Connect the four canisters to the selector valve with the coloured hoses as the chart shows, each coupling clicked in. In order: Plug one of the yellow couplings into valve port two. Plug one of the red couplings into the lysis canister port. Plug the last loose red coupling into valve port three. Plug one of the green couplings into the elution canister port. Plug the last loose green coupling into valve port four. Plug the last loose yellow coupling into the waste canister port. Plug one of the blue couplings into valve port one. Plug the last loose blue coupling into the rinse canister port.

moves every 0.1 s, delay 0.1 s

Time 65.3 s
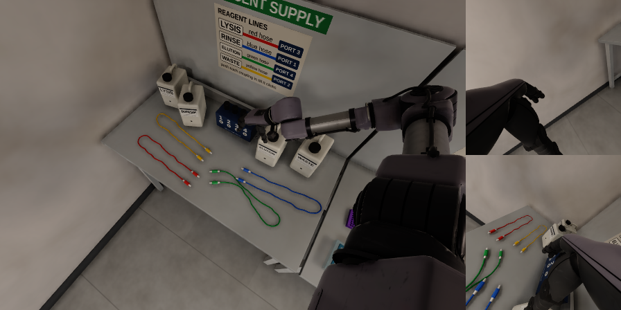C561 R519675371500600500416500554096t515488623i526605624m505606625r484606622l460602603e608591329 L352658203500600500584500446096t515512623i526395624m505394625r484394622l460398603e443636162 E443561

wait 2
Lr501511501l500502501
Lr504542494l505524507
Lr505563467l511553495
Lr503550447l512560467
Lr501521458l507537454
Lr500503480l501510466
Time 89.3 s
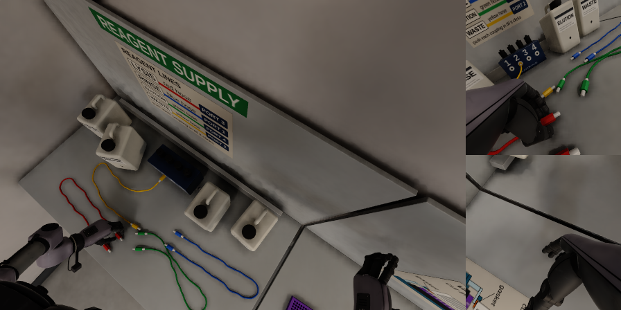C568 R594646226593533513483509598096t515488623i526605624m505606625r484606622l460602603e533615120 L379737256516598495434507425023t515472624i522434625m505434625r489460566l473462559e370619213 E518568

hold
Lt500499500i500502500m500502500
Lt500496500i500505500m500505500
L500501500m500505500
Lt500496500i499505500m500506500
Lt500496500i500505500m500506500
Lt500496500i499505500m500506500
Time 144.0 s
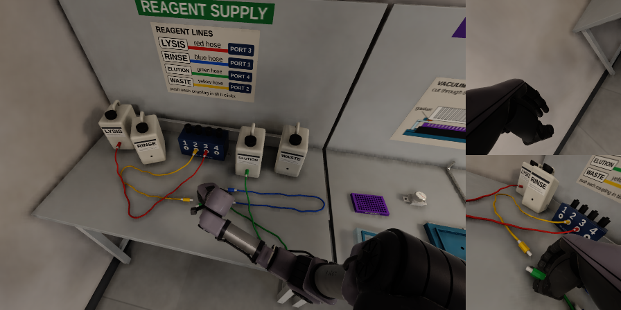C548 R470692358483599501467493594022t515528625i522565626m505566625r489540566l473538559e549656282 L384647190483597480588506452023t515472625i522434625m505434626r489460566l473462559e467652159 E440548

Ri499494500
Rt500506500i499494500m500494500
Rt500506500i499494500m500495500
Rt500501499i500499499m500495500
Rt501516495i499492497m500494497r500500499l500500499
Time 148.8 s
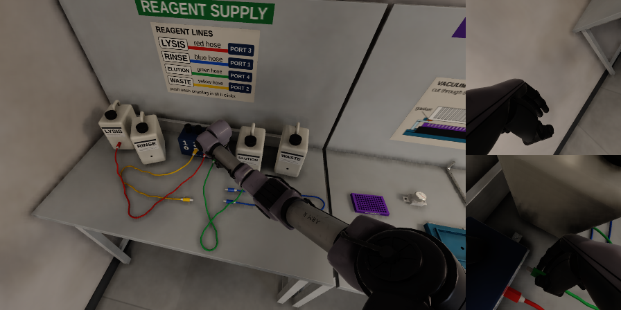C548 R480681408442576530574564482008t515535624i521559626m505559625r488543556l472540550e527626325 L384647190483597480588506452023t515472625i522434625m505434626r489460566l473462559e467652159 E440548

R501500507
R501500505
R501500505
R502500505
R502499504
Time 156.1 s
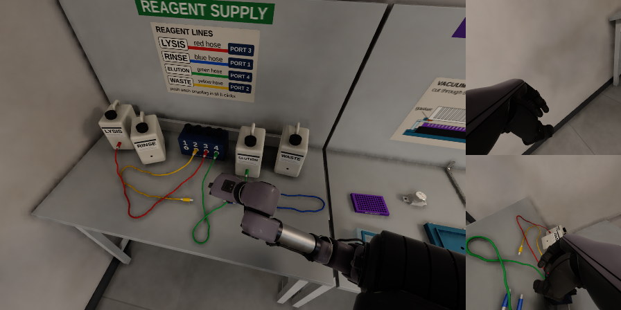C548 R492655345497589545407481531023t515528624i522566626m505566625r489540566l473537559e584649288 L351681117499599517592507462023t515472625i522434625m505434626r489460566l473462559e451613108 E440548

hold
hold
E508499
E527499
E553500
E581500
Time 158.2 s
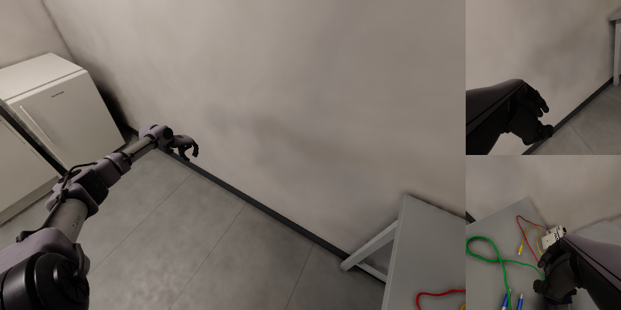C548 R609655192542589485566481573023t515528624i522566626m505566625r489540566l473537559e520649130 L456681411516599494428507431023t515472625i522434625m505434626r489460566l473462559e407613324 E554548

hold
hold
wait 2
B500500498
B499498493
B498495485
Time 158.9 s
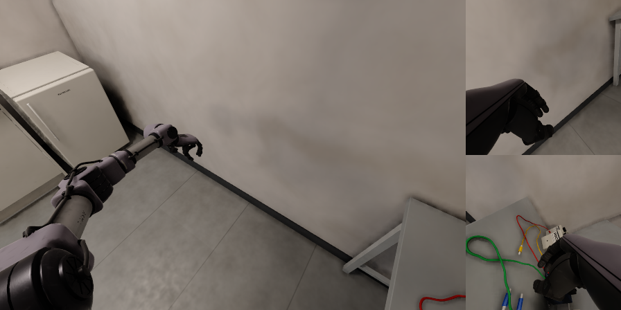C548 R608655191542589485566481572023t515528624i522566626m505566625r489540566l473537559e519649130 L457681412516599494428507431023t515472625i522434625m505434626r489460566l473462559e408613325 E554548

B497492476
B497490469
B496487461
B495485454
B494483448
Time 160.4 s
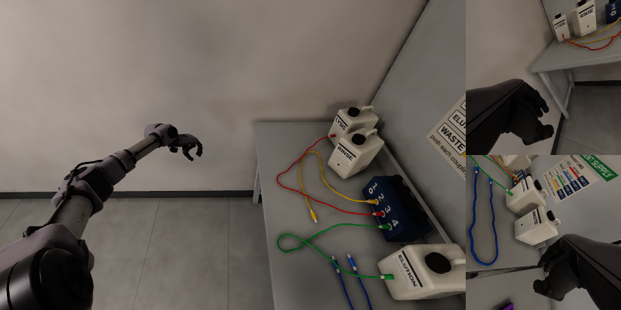C548 R608655191542589485566481573023t515528624i522566626m505566625r489540566l473537559e519649130 L457681412516599493428507431023t515472625i522434625m505434626r489460566l473462559e408614325 E554548

B490475422
B491475423
B491476427
B492478430
B492479434
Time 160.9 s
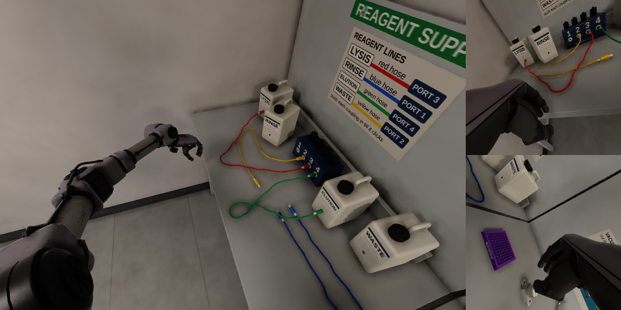C548 R608655191542589485566481573023t515528624i522566626m505566625r489540566l473537559e519649129 L457681412515599493428507431023t515472625i522434625m505434626r489460566l473462559e408613325 E554548

B493481439
B494482444
B495484451
B495486459
B496489466
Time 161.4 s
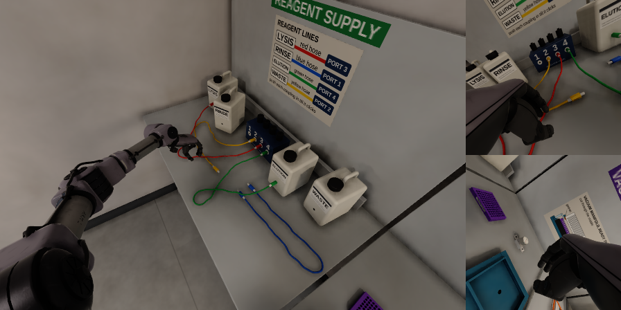C548 R608655191542589485566481573023t515528624i522566626m505566625r489540566l473537559e519649130 L457681412515599494428507431023t515472625i522434625m505434626r489460566l473462559e408614325 E554548

B497492474
B498494481
B499497490
hold
hold
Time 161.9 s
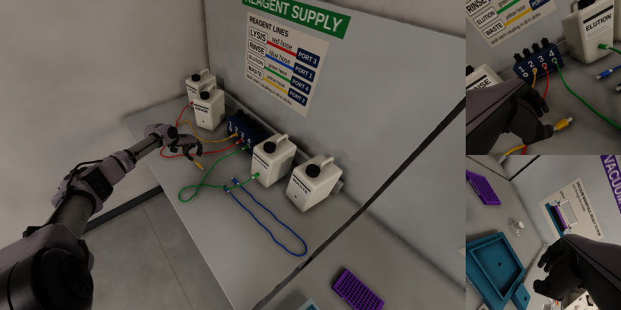C548 R608655191542589485566481573023t515528624i522566626m505566625r489540566l473537559e519649130 L457681412515599494428507431023t515472625i522434625m505434626r489460566l473462559e408613325 E554548

hold
hold
L505507496
L509514493
L509517492
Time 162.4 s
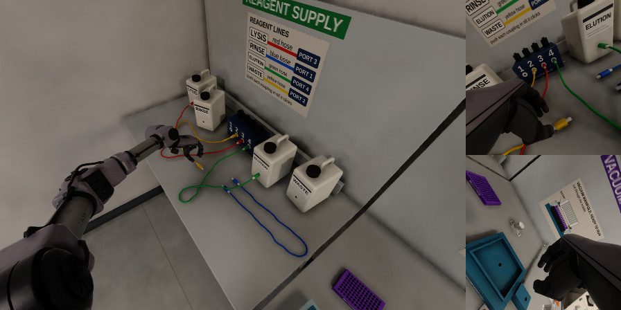C548 R608655191542589484566481573023t515528624i522566626m505566625r489540566l473537559e519649130 L459684410516599494428507431023t515472625i522434625m505434626r489460566l473462559e409616324 E554548

L506516495
L503514498
L501513499500501500500
L500511499
L500507500
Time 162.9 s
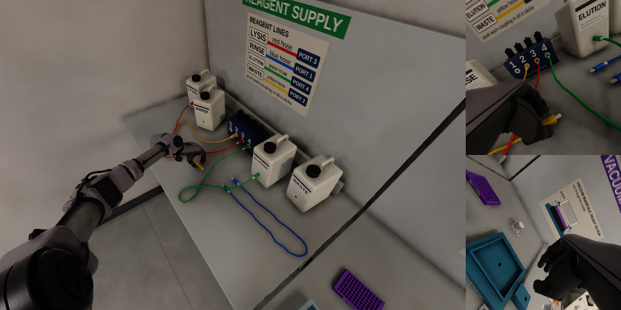C548 R608655191542589484566481573023t515528624i522566626m505566625r489540566l473537559e519649130 L460692409516599493427507432023t515472625i522434625m505434626r489460566l473462559e413620323 E554548

L500504500
hold
hold
Lt500498500i500501501m500503500
Lt500494500i500504501m500506500
Li500505500
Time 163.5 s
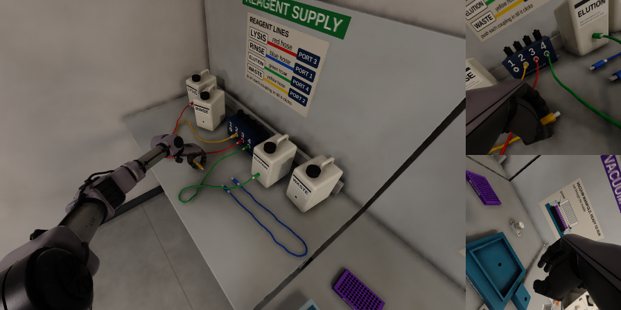C548 R608655191542589485566481573023t515528624i522566626m505566625r489540566l473537559e519649130 L460693409516599493427507432019t515470625i522435626m505436626r489460566l473462559e414621322 E554548

Lt500494500i499507500m500506500
Lt500494500i499507500m500506500
Lt500498499i500503499m500502499
Lt502484494i499507497m500507496r500500499l500500499
Lt504470486i499514493m500513492r500500497l500500497
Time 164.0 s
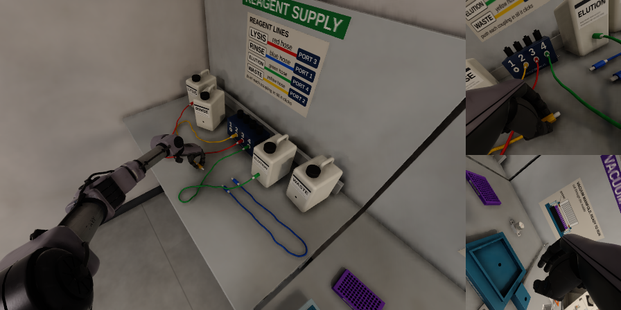C548 R608655191542589484566481573023t515528624i522566626m505566625r489540566l473537559e519649130 L460693409516599493427507432011t515467625i522441626m505441626r489460565l473462559e414621323 E554548

Lt505461479i498519491m500518490
Lt505463480r500500497l500500498
L500501500t505464481i498520491r500500497l500500498
Ll500500498
Lr500500497l500500498
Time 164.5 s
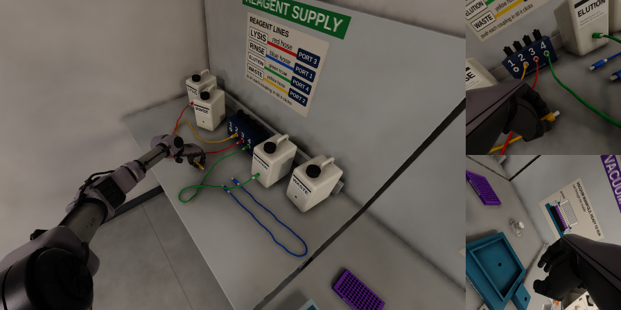C548 R608655191542589485566481573023t515528624i522566626m505566625r489540566l473537559e519649130 L460693409516599493427507432008t515464624i522441625m505441625r489460560l473462555e414621322 E554548

hold
Lr500499497l500499498
L501499499
L503491495
L505484489500499500500r500499499l500499498
L508484483499496501500
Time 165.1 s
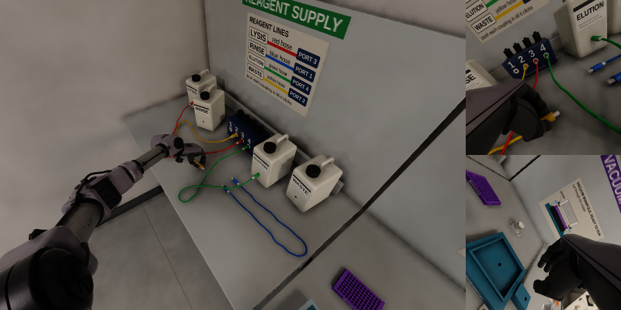C548 R608655191542589485566481573023t515528624i522566626m505566625r489540566l473537559e519649130 L462689406515599494428507431008t515464624i522441625m505441625r488459557l473461552e409619321 E554548

L513487479498493501500
L517490476498491501500
L518492476498489501500
L520493475498488501500
L523494472498487501500
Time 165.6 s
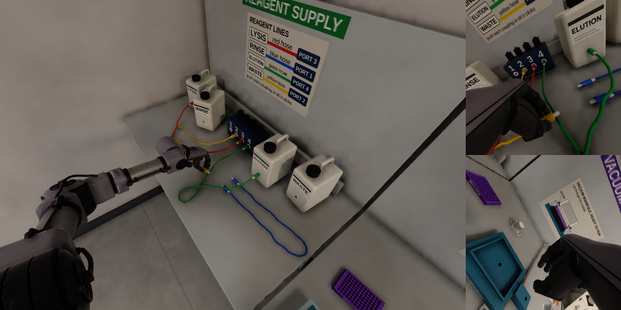C548 R608655191542589485566481573023t515528624i522566626m505566625r489540566l473537559e519649130 L470684394514599493441503419008t515464624i522441625m505441625r488458556l472461551e399618316 E554548

L529494468497484501500
L534495465497481501500
L539495465497480501500
L541496466496480501500
L544496467495479501500
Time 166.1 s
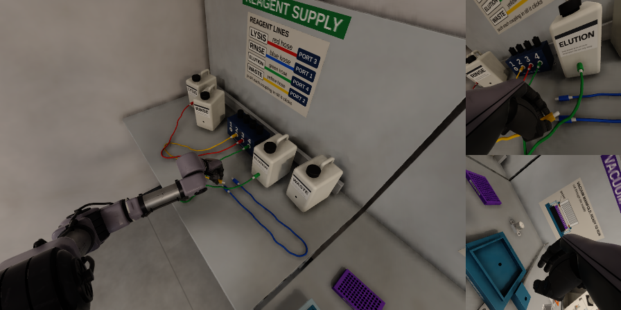C548 R608655191542589484566482572023t515528624i522566626m505566625r489540566l473537559e519649130 L489680375515599493472497404008t515464624i522441625m505441625r488458556l472461551e412639302 E554548

L546497467495479501500
L549498467495479500500
L550500470496480500500
L552500473495480501500
L554500474495479500500
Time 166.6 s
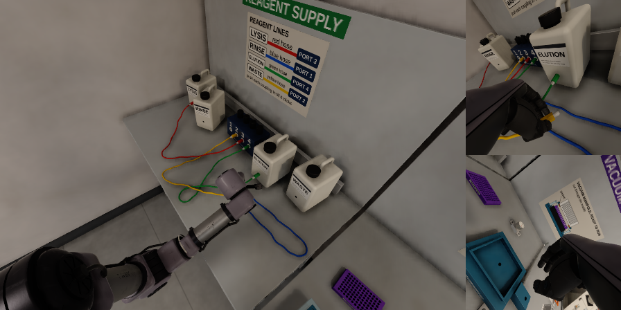C548 R608655191542589484566482572023t515528624i522566626m505566625r489540566l473537559e519649130 L515679358518598491512489401008t515464624i522441625m505441625r488458556l472461551e454654282 E554548

L556501477495479499500
L554503480496480499500
L547503486497483500500
L538503491497486499500
L524503497498492499500
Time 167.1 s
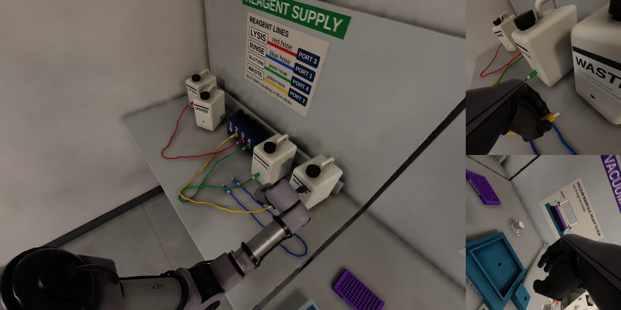C548 R608655191542589484566481572023t515528624i522566626m505566625r489540566l473537559e519649130 L542680349523597492545481413008t514464624i522441625m505441625r488458556l472461551e484646275 E554548

L511502500
L504501501
L501501500500500500500
hold
hold
L508500506500498499500
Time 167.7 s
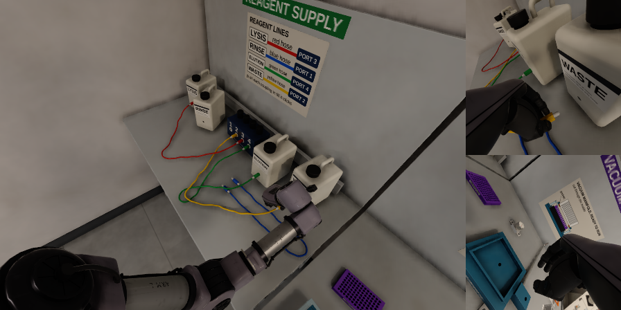C548 R608655191542589484566481573023t515528624i522566626m505566625r489540566l473537559e519649130 L545681349524597492547481414008t514464624i522441625m505441625r488458556l472461551e487644275 E554548

L517500511500497499500
L521498513501497499500
L519499512
L514500508500499500500
L508499505
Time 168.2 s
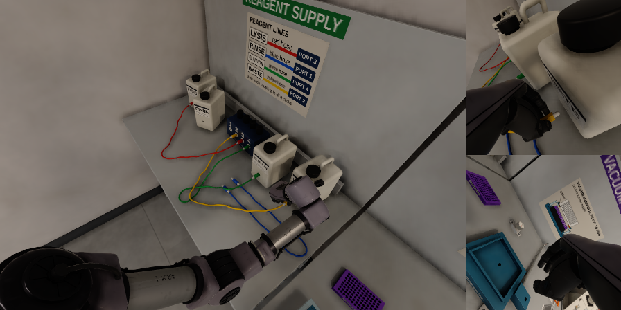C548 R608655191542589484566481573023t515528624i522566626m505566625r489540566l473537559e519649130 L554681354525597493550481416008t514464624i522441625m505441625r488458556l472461551e495637282 E554548

L506499504t507465481m500519489r500499499l500499500
L505500503
L504500502
L504499502
hold
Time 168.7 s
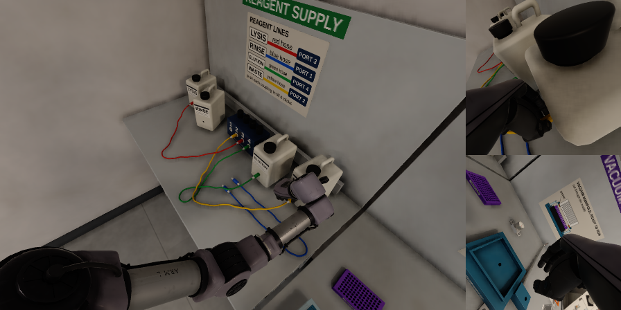C548 R608655191542589484566481573023t515528624i522566626m505566625r489540566l473537559e519649130 L556681356525597493551481416008t515464624i522441625m505441625r488457556l472460551e497634284 E554548

hold
L502500501
hold
hold
L502499501
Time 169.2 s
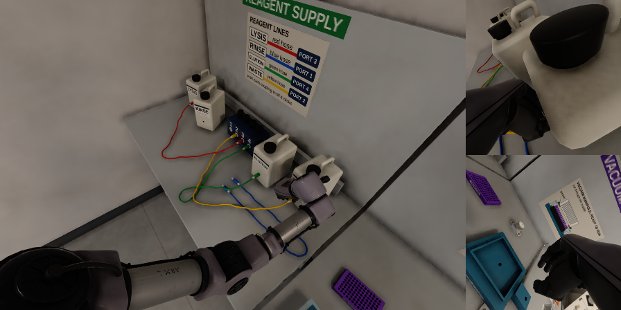C548 R608655191542589484566481573023t515528624i522566626m505566625r489540566l473537559e519649130 L557681356525597493551481416008t515464624i522441625m505441625r488457555l472460551e497634284 E554548

L503499502
L505499503
L507498503
L508497504
L509497504
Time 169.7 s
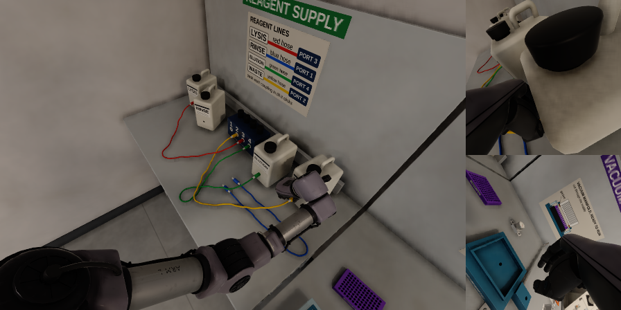C548 R608655191542589484566482573023t515528624i522566626m505566625r489540566l473537559e519649130 L558681357524597493551481416008t514464624i522441625m505441625r488457555l472460551e499632285 E554548

L510497505
L509498504
hold
hold
hold
L503498501
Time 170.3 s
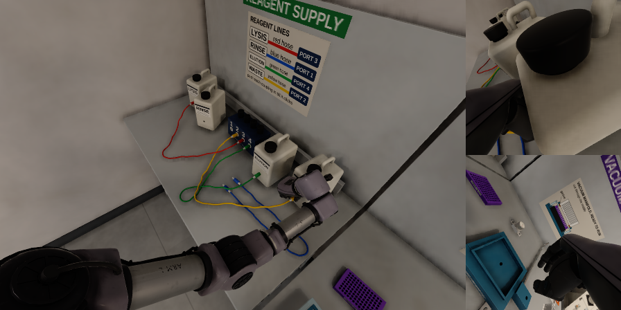C548 R608655191542589484566482573023t515528624i522566626m505566625r489540566l473537559e519649130 L559681358524597493551481416008t513464624i521441625m505441625r488457555l472460551e500631286 E554548

L499500500
L498501499
L497501499
hold
L498501499
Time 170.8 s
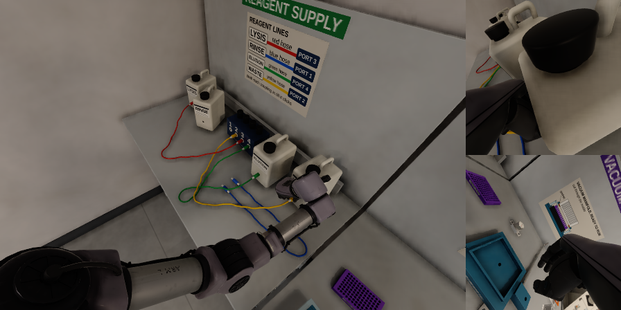C548 R608655191542589485566481573023t515528624i522566626m505566625r489540566l473537559e519649130 L558681357525596493551481416008t515464624i521441625m505441625r488457555l472460551e497633284 E554548

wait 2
L499501500t503481493i499510496m500510495
L500500500t499500500i500501500m500501500
Lt500501500i500499500m500499500
hold
Lt500500499i500499499m500499499
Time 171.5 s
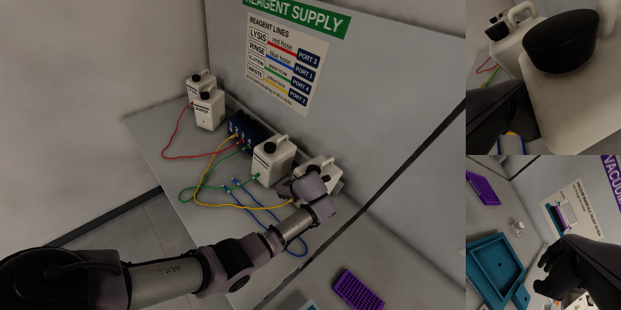C548 R608655191542589485566481573023t515528624i522566626m505566625r489540566l473537559e519649130 L558681357525597493551481416012t515467624i522440625m505440626r488457555l472460551e498633285 E554548

Li500499500
Lt500504500i500495500m500495500r500500501
Lt500506500i501494500m500495500r500502505l500501504
R500500500500501500500 L499499500i500496500r500501505l501503505
R498501500502506502500 L492491497t500502500i500499500m500499500r500501505l501502506
R496502499503513504500 L484483495500502501500r500501505l500501504
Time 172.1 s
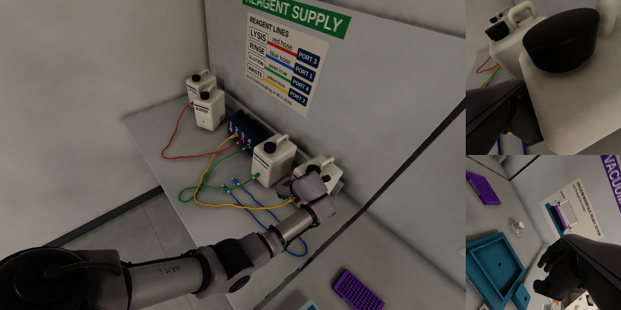C548 R608655191541590484568481571023t515528624i522566626m505566625r489540566l473537559e518650132 L558680357525597493551481416024t515473624i522434625m505434625r488458560l473462555e497634284 E554548

R492505496505520506500 L475477494500511504500r500501505l500500503
R488507494507525507500 L470474495500520507500l500500502
R485509493508527507500 L469476496501524508500
R483510492508528506500 L470478497502526509500
R482510491508527505500 L472480497503527509500r500501501
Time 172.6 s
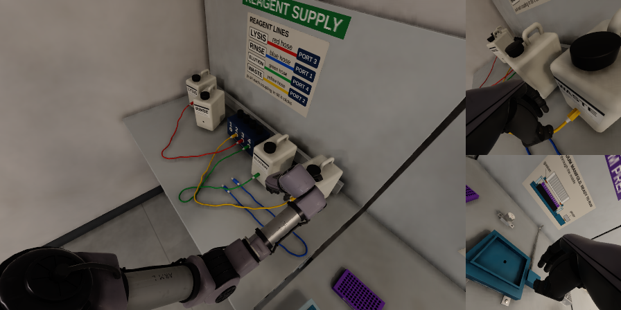C548 R602659188523596483593484534023t515528624i522566626m505566625r489540566l473537559e508657151 L542667354512599489525486404023t515472624i522434625m505434625r489459566l473462559e487643280 E554548

R482511490509527504500 L472480497503528509500
R482511490510526503500 L472481498504528508500
R481511490510527502500 L472481498506529508500
R480511490509526501500 L472482497507529508500
R481511490509526500500 L473483497507530507500
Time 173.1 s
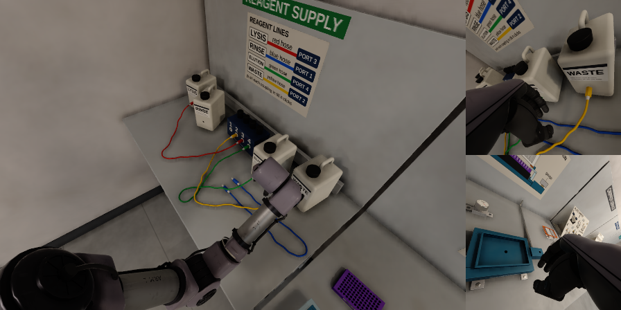C548 R591665183511599494598489482023t515528624i522566626m505566625r489540566l473537559e496657159 L526657353492600498472496404023t515472624i522434625m505434625r489460567l473462559e474649281 E554548

R481511491510526498500 L473484497508530506500
R482510492509525498500 L474484498509529505500
R485508493507521498500 L477487498508526503500
R489506495506517497500 L483491498506521502500
R494504497504511498500 L490494499503513501500
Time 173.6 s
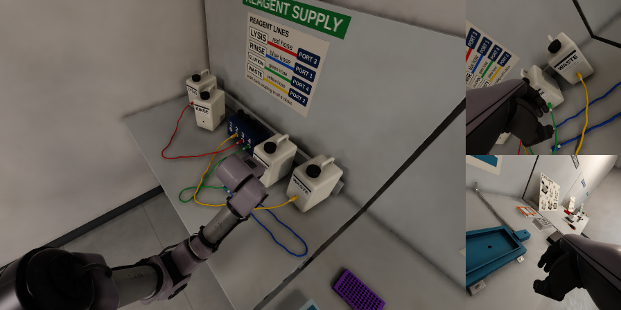C548 R582670179514599506579492440023t515528624i522566626m505566625r489540566l473537559e484654163 L512648352487597520427505432023t515472624i522434625m505434625r489460567l473462559e452653286 E554548

R497502498502505499500 L495497500501506500500
R500500499500502500500 L499499500500502500500
hold
R500500500
hold
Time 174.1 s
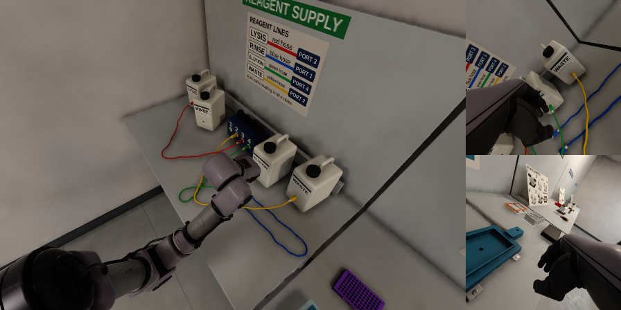C548 R580671179515599507574493433023t515528624i522566626m505566625r489540566l473537559e483654164 L510647352488597523421505439023t515472624i522434625m505434625r489460567l473462559e448652289 E554548

E499500
E489501
E469504
E443507
E416510
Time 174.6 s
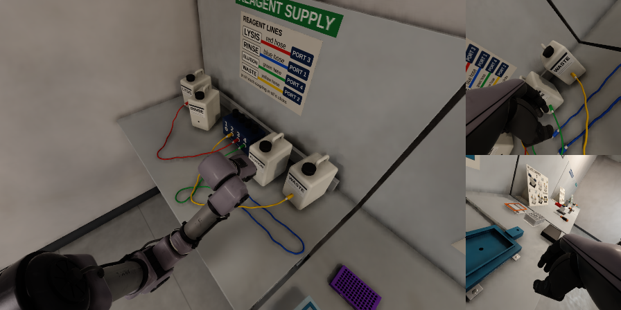C549 R584671185515599508579493439023t515528624i522566626m505566625r489540566l473537559e488654163 L501647353487597522426505433023t515472624i522434625m505434625r489460567l473462559e444652285 E550549

E390513
E368515
E351517
E338519
E330520
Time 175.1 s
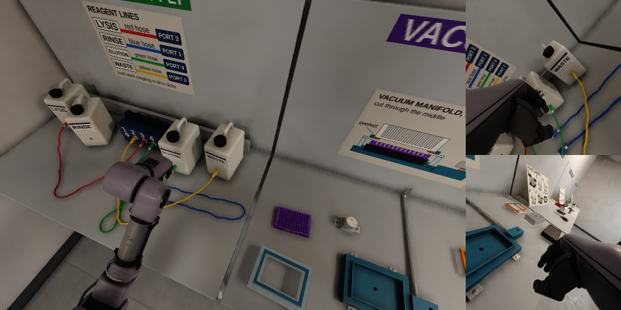C553 R594669247507599515600493500023t515528624i522566626m505566625r489540566l473537559e532653171 L426645329476597509483505402023t515472624i522434625m505434625r489460567l473462559e422651240 E512553

E329520
E334519
E344518
E359517
E380514
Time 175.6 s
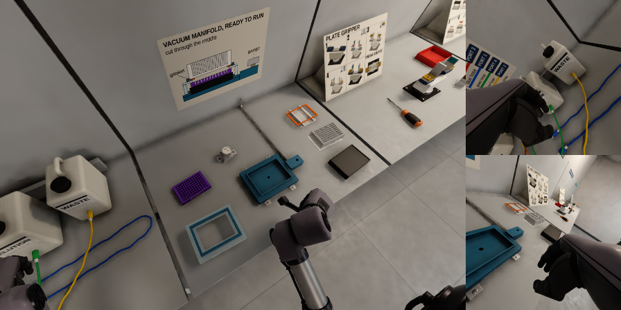C559 R545667317492599515561493579023t515528624i522566626m505566625r489540566l473537559e567651221 L377643234478597487567505426023t515472624i522434625m505434625r489460567l473462559e446649177 E460559

E405511
E432508
E460505
hold
hold
